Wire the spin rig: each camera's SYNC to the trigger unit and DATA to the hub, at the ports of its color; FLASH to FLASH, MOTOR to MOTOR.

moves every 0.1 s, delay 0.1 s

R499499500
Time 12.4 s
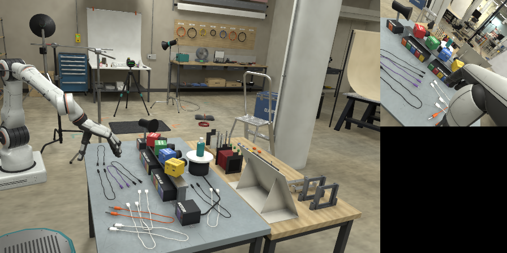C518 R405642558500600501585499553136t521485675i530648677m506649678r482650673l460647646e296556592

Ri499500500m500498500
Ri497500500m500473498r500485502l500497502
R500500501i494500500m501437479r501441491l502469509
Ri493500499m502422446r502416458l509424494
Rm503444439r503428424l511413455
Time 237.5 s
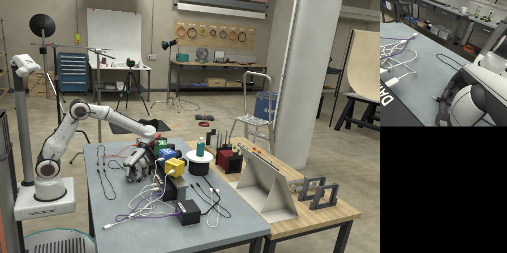C518 R443708617523595480422506438000t524552656i526579658m509561605r486557594l470555584e363607619

Rt500503497i500497497m500501497r500501497l500501498
Rt501503497m500499495r500500496l501500496
Rt501505498i501496498m500500495r500500496l501501496
Rm500500495r500500496l501501496
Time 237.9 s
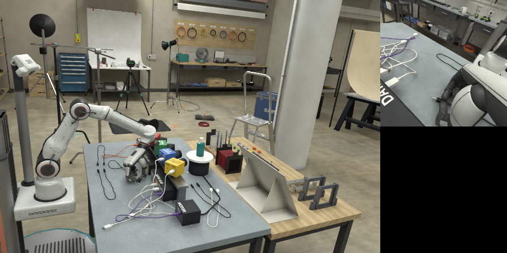C518 R443708617523595480422506438000t524552654i526579656m509561601r486557590l470556581e363607619

Rm500500495r500500496l501501497
Rm500500496r500501496l500501497
R499495500t501510496i501490495m500501496r500501497l500501497
R499488500t502519491i503483490r500501497
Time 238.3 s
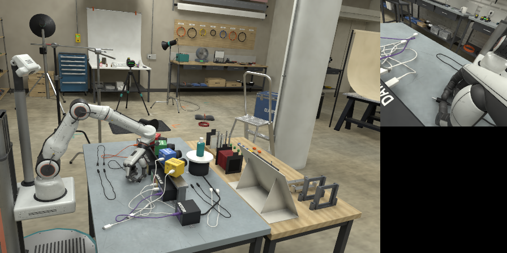C518 R443708617523595480422506438000t524552654i526578657m509562596r486558586l470558577e363607619

R500479499t504526485i505476484m500501497r499501497l500501498
R500473499m500501497r499501497l500501497
R500466499i504475484m500501496r499501497
R500460499499499500500t504525486r500502497
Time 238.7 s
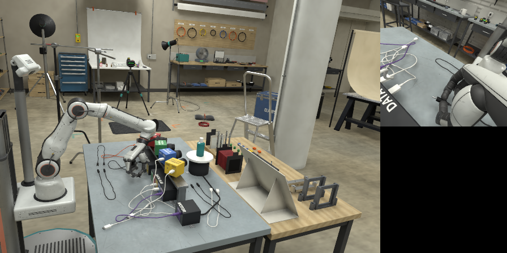C518 R443696617523595480422506438000t524554654i526578657m509563591r486559582l469559574e359605617

R501461498499494501500l500500499
R502470496499488502500
R504481495498483503500
R504488495498482503500m500500499r500501499
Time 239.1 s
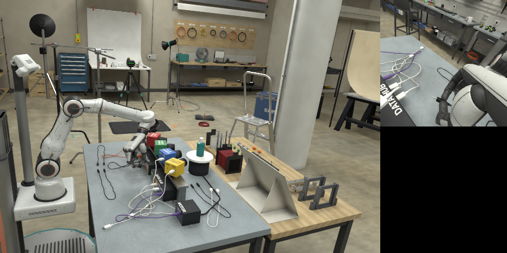C518 R444683616524596483433503426000t524554655i526578657m509564590r486560580l469559573e354602616

R504491495498482502500
R504491495498481502500
R504491496497481503500
R504491496497482502500
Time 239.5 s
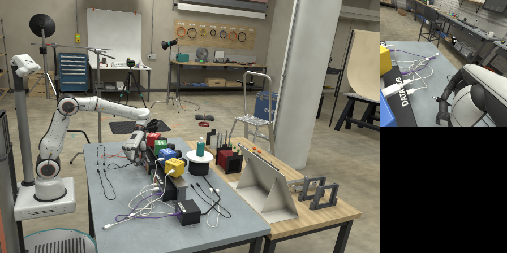C518 R446680614523596487457498410000t524554655i526578657m509564589r486561580l469559573e348600614

R504491496498482502500
R504491495497482502500
R504491495497482501500
R504491496497482501500
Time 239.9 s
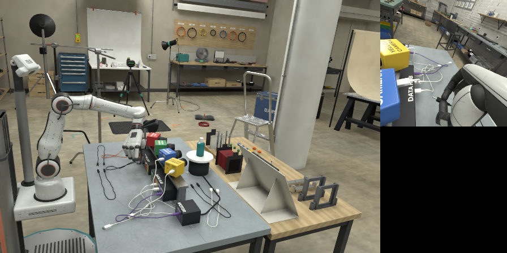C518 R448676612523597490484494402000t524554655i526578657m509564589r486561580l469559573e341598611

R503491496497483501500
R504491495497482501500
R504491495497482500500
R504491496497482500500
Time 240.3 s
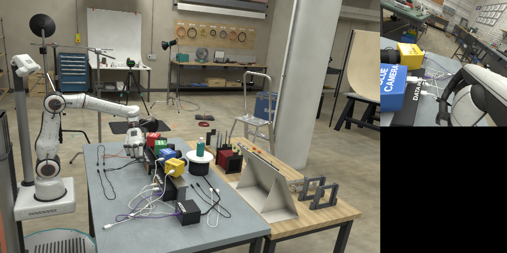C518 R450673610524597492511489401000t524554655i526578657m509564589r486561580l469559573e333597607

R504491496497482500500
R504491496497482500500
R503491495497482500500
R503491495497483499500
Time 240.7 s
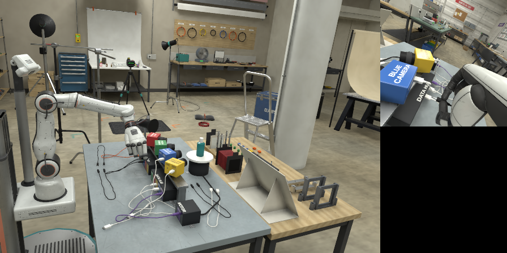C518 R452669609524597494539485409000t524554655i526578657m509564589r486561580l469559573e325596603

R507494499497484499500
R513497505498486499500
R518502510499491499500
R518504512
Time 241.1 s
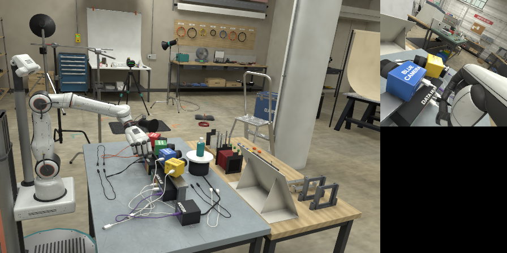C518 R457668610526597496556482419000t524554655i526578657m509564589r486561580l469559573e323596602

R514505510t504524486i505477484l501501499
R506502505t504521488i505479486m500501499r499501499
Rt504522488
Rt503518491i504482489l500500499
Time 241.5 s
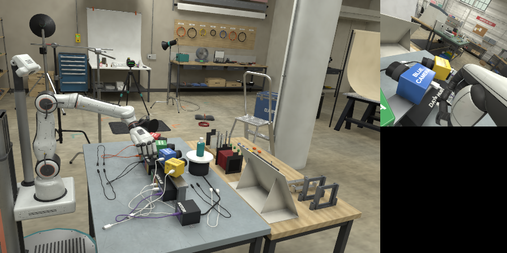C518 R461669613526596496556481419000t524554655i526578657m509564588r485561579l469560572e327596604

Rt503514493i503486491m500500498r500501498
Rt502511495i502488493m500500499r500501499
hold
Rt502512494m500500501r500500501l501500501
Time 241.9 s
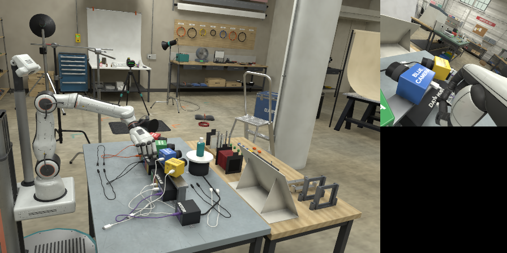C518 R461669613526596496556481419000t525553655i526578657m509565587r486562578l468560571e327596604

hold
hold
R502499501501500498500
R504499503503499497500
R505500504503499496500
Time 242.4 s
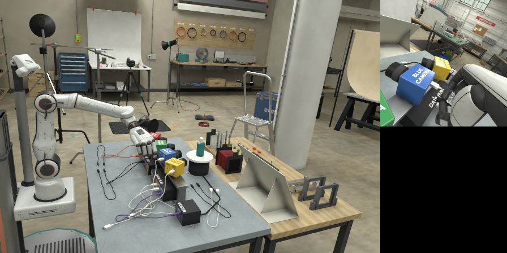C518 R462669613528596497556481419000t525553655i526578657m509564588r486562579l469560572e326596604

R506500504503500496500
R507499506502500497500
R507499506
R507499506
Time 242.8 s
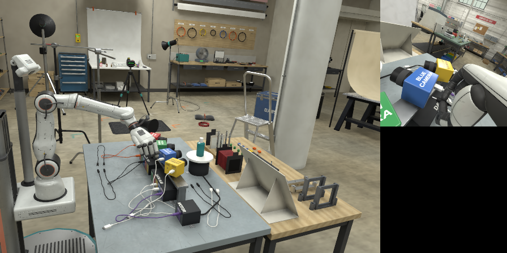C518 R465669616533595500555481419000t525553655i526578657m509564588r486562579l469560572e328596604

R507500505500501500500
R507499506500502500500t502513494i503487492m500500501
R508499508500502500500t503516492i503484490
R509499509t504518490i504482488
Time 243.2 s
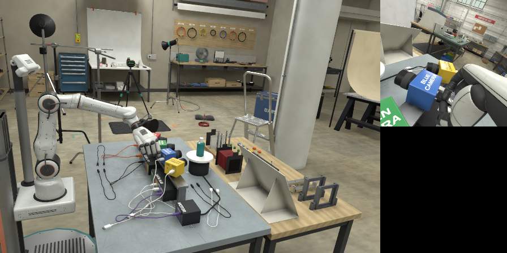C518 R468669618532595499553481417000t523554655i526578657m509564588r486562579l469560572e332596606

R509499510500501501500t506520489i502478485
R506499509t506523487i498477484
Rt507525485i504474482
hold
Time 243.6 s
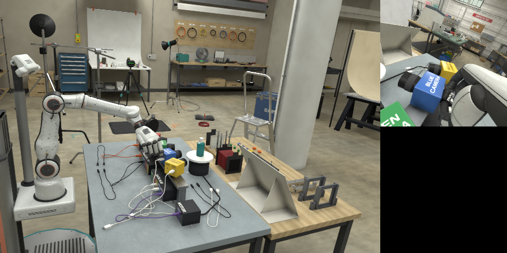C518 R470669620531595499552482416000t522554654i526579657m509564589r486562579l469560572e335597607

Rt506524485
hold
R501499502
R499499499
R498499498t505524485
hold
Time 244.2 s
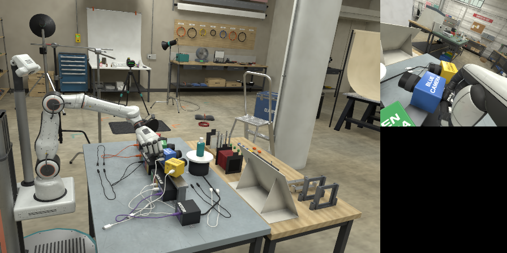C518 R470669619532595499552482417000t522554654i526578657m509564589r486562579l469560572e334597607

Rt503521488i505477485m500500499r500500499
Rt502517491i504481488m500501498r499501498l500501498
Rt501513493i503485491
Rt500508496i502490495m500500499l500500499
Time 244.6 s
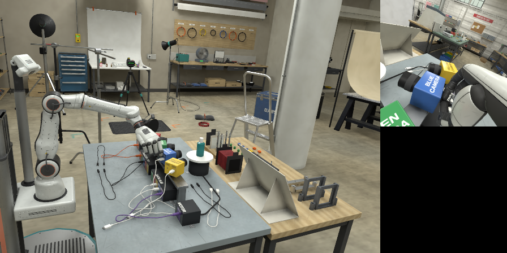C518 R470669619532595499552482417000t522554654i526578657m509565587r485562578l468561570e334597607

Rt500503498i501496498m500499501r500500501l501499501
R499500499t500499500i500501500r501499501
hold
Rt500498500i499502500
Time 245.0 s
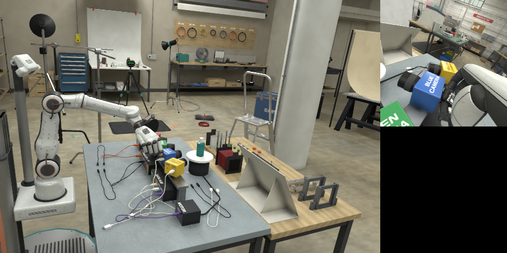C518 R470669619532595499552482417000t522553655i526579657m509564588r486561579l468560571e334597607

Rt500498500i499502500
Rt501494500i499507500m500499503r500499502l500499502
Rt502492500i499509499m500498509r499499505l501497507
Rt502494500m500498512r500498505l501498505
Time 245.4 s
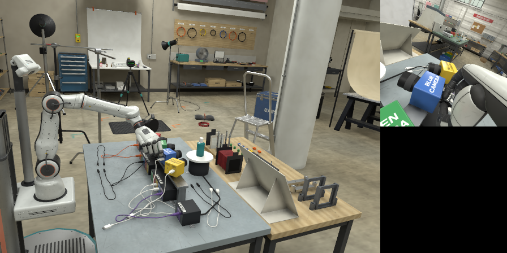C518 R470669619531595499552482417006t523547655i525586657m509563591r486560581l468558574e334597607

Rm500498511r500497509l501498508
Rm500500508r500500506
Rm500500503r499501505l501499506
Ri500499500m500501503r500500503l501499503
